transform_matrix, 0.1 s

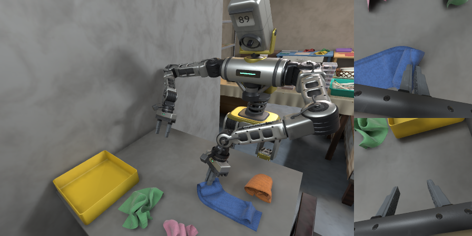R 436 -311 135, 50 4 -86, 7 -100 0, 60. L 501 37 60, 30 -17 -94, -45 -89 2, 6. Base. Camera 943 330 637, -63 -63 -45, -68 73 -8
right matrix: 0.863 0.071 0.501 0.436 0.061 -0.997 0.037 -0.311 0.502 -0.001 -0.865 0.135; gripper: 0.060
left matrix: 0.841 -0.449 0.301 0.501 -0.415 -0.893 -0.174 0.037 0.347 0.022 -0.938 0.060; gripper: 0.006
base: 0.000 0.000 0.000

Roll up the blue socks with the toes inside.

right matrix: 0.863 0.071 0.501 0.436 0.062 -0.997 0.036 -0.311 0.502 0.000 -0.865 0.135
left matrix: 0.882 -0.383 0.275 0.505 -0.319 -0.914 -0.249 0.048 0.347 0.132 -0.929 0.066; gripper: 0.005
